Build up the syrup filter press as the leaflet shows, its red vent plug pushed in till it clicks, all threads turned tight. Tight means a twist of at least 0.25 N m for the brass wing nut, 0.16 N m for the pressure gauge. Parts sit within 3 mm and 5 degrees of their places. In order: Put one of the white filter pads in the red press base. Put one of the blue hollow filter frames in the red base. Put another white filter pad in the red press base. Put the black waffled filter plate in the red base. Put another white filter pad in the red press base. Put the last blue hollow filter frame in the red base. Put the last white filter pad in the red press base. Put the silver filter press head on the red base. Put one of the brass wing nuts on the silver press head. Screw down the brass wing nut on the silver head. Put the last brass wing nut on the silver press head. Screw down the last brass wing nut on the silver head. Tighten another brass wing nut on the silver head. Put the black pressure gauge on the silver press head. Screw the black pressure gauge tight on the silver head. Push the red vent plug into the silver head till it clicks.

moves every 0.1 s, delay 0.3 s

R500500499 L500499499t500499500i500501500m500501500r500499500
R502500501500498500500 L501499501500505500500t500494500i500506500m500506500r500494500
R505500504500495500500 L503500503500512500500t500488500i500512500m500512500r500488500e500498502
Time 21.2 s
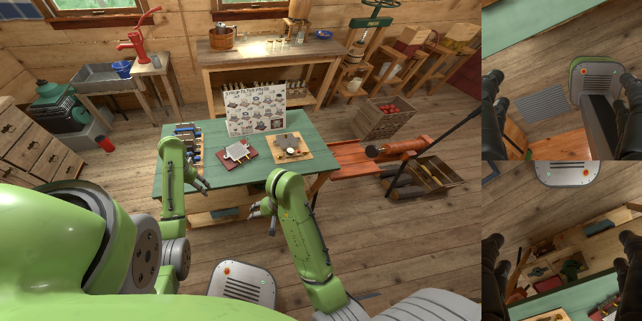C553 R526653298500600500403500525126t518426647i518574647m482574647r482426647e550615229 L444661335500600500597500475126t518574647i518426647m482426647r482574647e453620262

R507500505500493500500e499503504 L505500506500522500500t500489500i500512500m500512500r500488500e500496504
R507500505500492500500 L508499508500531500500t500491500i500511500m500511500r500489500e500498507
R509500508500490500500 L509499509500535500500t500494500i500511500m500511500r500489500e500499509
R513501511500487500500e498501508 L508499510500536500500t500495500i500511500m500511500r500489500e500499509
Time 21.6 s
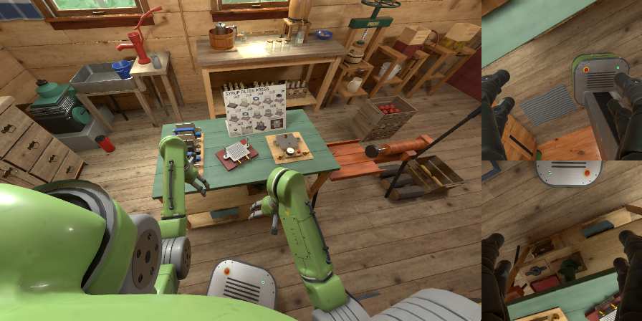C553 R527653299500600500402500520126t518426647i518574647m482574647r482426647e550615230 L445662336500600500593500463114t518565647i518435647m482435647r482565647e453621263

R514501513501484500500 L508500510500537500500t500495500i500511500m500511500r500489500e501499509
R515501514501483500500 L509499510501537500500t500493500i500511500m500511500r500489500e501501510
R515501514500484500500e499501511 L509499510501537499500t500492500i500511500m500511500r500489500e501500510
R515501513500484500500e499502512 L509500510500537499500t500491500i500512500m500512500r500488500e501499510
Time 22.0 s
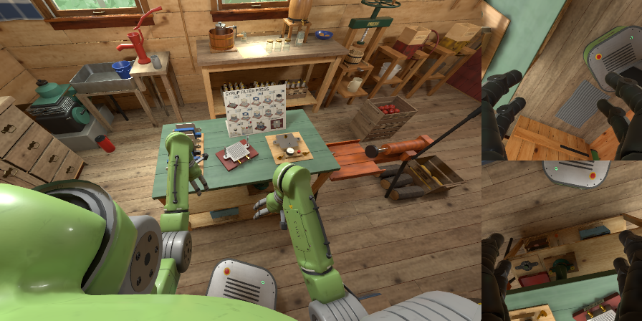C553 R532653304500600500400500502126t518426647i518574647m482574647r482426647e549615232 L448661341500600499561500421092t518557647i518448647m482448647r482552647e453619266

R515500513501484500500 L509499510500537500500t500491500i500512500m500512500r500488500
R515501513501484499500 L509499510500536500500t500491500i500512500m500512500r500488500e502500510
R515501513501483499500e500500512 L508499510501536500500t500492500i500512500m500512500r500488500e502499510
R516501513500483500500e501501513 L508499510501537500500t500490500i500512500m500512500r500488500e502501511
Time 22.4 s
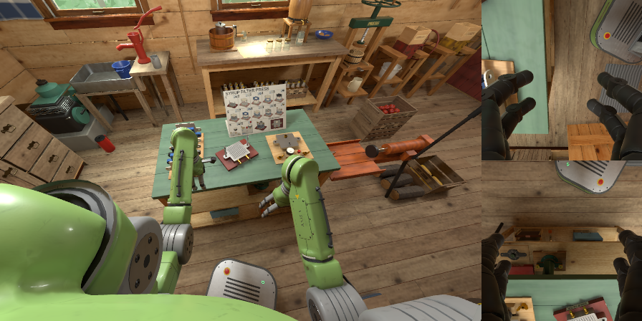C553 R538654310499600499403499477126t518426647i518574647m482574647r482426647e548615237 L452661345500600500509500400070t518547647i518461647m482461647r482539647e453619271

R515501513500484500500 L509499510500537500500t500488500i500513500m500513500r500487500e502501511
R515500514501484500500 L509499509500537500500t500488500i500511500m500511500r500489500
R515500514501484500500 L508499509500536500500t500487500i500506500m500506500r500494500
R515501513501484499500e502501514 L508499510500536500500t500487500i500504500m500504500r500496500e502499511
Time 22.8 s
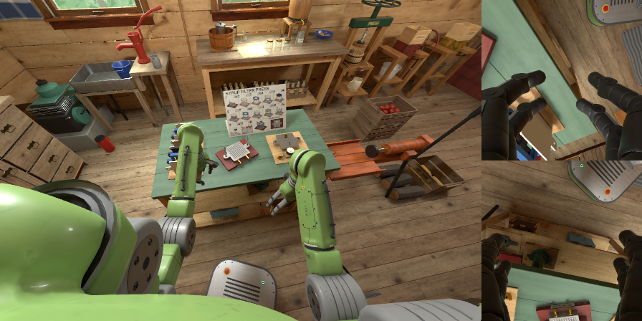C553 R545654316499600499412499453126t518426647i518574647m482574647r482426647e548614242 L456660350500600500455500411044t518535647i518475647m482475647r482525647e454619275

R515501513501483499500e503502514 L509499510500537500500t500495498i500508497m500508497r500492497e501496506
R515501513501483500500e503499514 L509500509500537500500t500485494i500525489m500525489r500475489
R515501513500484500500e504497514 L509499505500537500500t500498499i500502499m500502499r500498499e502501507
R515500514500484500500e502497509 L509499499500537500500t500489497i500511495m500511495r500489495e502504502
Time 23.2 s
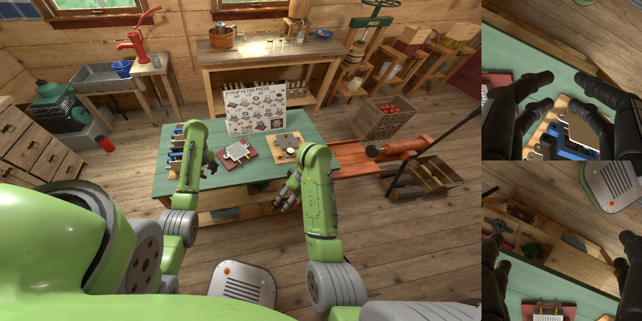C553 R551655322500600500426500433126t518426647i518574647m482574647r482426647e549613248 L460661355500600500415499448020t518519647i518484647m482484647r482516647e455619280

R515500514501484500500e504495514 L510498495501537499500t500504503i500487505m500491503r500509503e502502497
R516500513501484500500e505496514 L510499491500536499500t500502502m500492503r500508503e502501494
R515500513501483500500 L510499489500536500500e502500493
R515501513501484499500 L510500489500537500500e502501493
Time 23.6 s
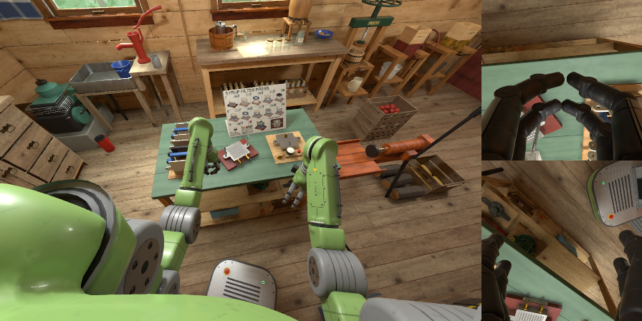C553 R558655329500600499446499416126t518426647i518574647m482574647r482426647e551612254 L464660357500600500400500502000t518511644i518496642m482494643r482506643e456618283

R515501513501484499500 L510500490500537500500e502501494
R515501513501484500500 L510500490500536500500e502500494
R514500514501483500500 L510500490500537500500e502500494
R515500514501483500500e503498508 L510499490500537500500e502499493
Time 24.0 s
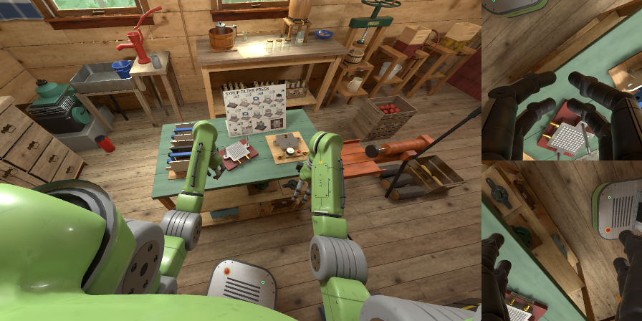C553 R565657335500600500468500405126t518426647i518574647m482574647r482426647e553610260 L468661353500600500416500554013t518515646i518486646m482485646r482515646e457620280

R515501513501484500500e504501507 L510500490500536500500e501499494
R515501513500484500500e507495516 L510500490500537500500e501500494
R513500511500486500500 L509503492500537500500e501503498
R509499508501490499500 L507507497500536500500e502506500
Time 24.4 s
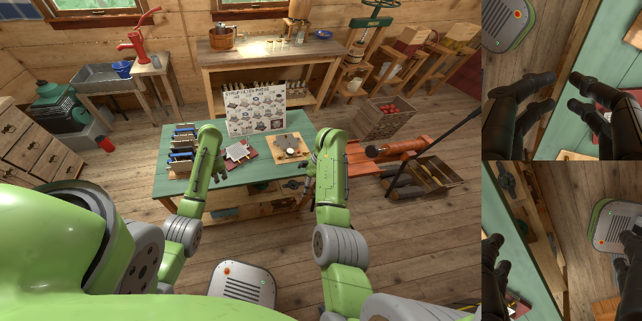C553 R571658341499600500493500400126t518426647i518574647m482574647r482426647e556609266 L473662349500600500458500591013t518515646i518485646m482485646r482515646e457620276

R507500506501492499500e501500503 L506509499500532500500e502508503
R506499506500493500500e504494507 L504507500500524500500e502507503
R505499504500495500500 L502503500500515500500
L500501499
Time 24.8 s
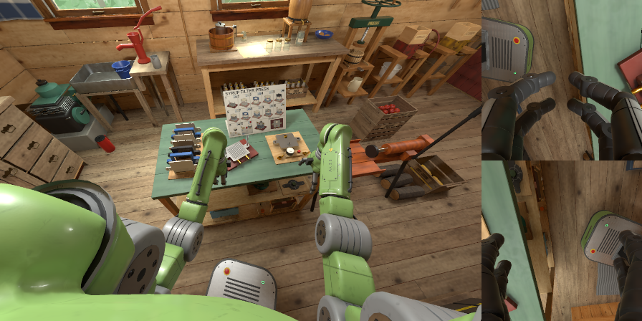C553 R576657346500600500512500401126t518426647i518574647m482574647r482426647e558606272 L476663347499600500511500599014t518515646i518485646m482485646r482515646e458621274

L500500498500501499500
hold
hold
hold
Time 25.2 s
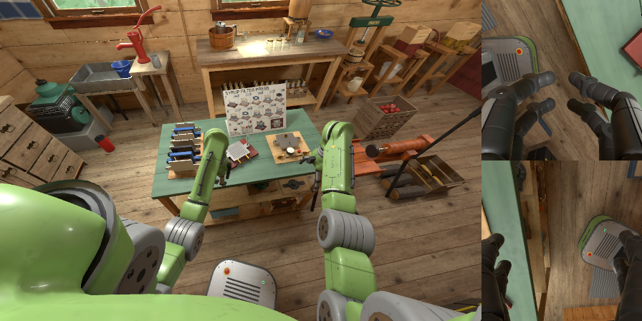C553 R578657348500600500519500402126t518426647i518574647m482574647r482426647e559604273 L477664347500600500530500596014t518515646i518485646m482485646r482515646e458622274

hold
R499499499 L499499499
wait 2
R500499498
B503501504
B511505515
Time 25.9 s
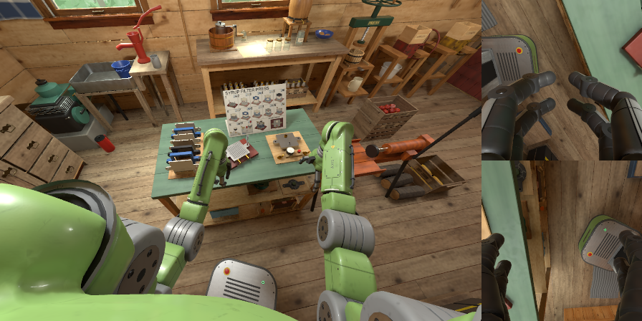C553 R578657348500600500518500402126t518426647i518574647m482574647r482426647e559604273 L477664346500600500529500596014t518515646i518485646m482485646r482515646e458622274

B521511529
B531517541
B538521552
B544525560
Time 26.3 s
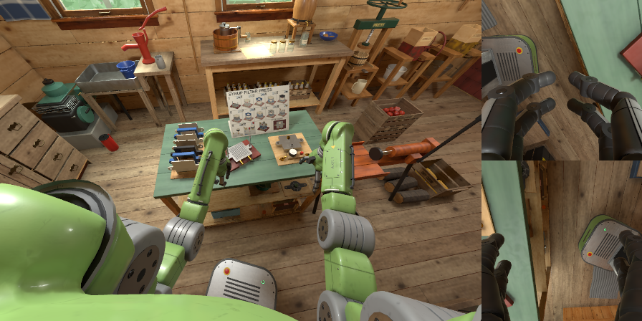C553 R578657349500600501518501402126t518426647i518574647m482574647r482426647e559604274 L477663348500600501529499596014t518515646i518485646m482485646r482515646e458622276

B547526564
B547526564
B544525562
B539523555
